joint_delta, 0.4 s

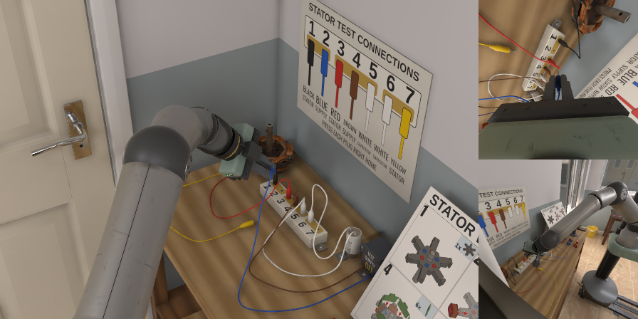R joints 44 55 10 69 115 -48 -32, 537 -563 947, -6 -70 -72, 58 -60 54, 10. Torso joints 528. Camera -467 28 1859, 71 -37 -60, -47 -88 -2

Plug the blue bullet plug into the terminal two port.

R542619602279546397001490
